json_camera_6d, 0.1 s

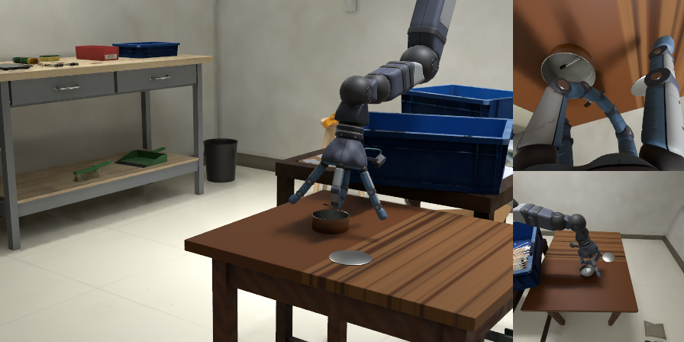R 172 79 1541, -17 99 3, -27 -2 -96, 0, tips 0 -8 132, 99 0 141, 0 7 133, -96 0 143. Base. Camera 484, 0 -97 -22
{"arm": {"position": [0.172, 0.079, 1.541], "rotation": [0.947, 0.168, -0.274, -0.274, -0.022, -0.961], "gripper": 0.000, "thumb": [0.000, -0.008, 0.132], "index": [0.099, 0.000, 0.141], "middle": [0.000, 0.007, 0.133], "ring": [-0.096, 0.000, 0.143]}, "base": [0.000, 0.000, 0.000]}

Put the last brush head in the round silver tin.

{"arm": {"position": [0.169, 0.078, 1.566], "rotation": [0.950, 0.118, -0.289, -0.302, 0.118, -0.946], "gripper": 0.000, "thumb": [0.000, 0.001, 0.124], "index": [0.102, 0.000, 0.139], "middle": [0.000, -0.004, 0.126], "ring": [-0.101, 0.000, 0.140]}, "base": [0.000, 0.000, 0.000]}
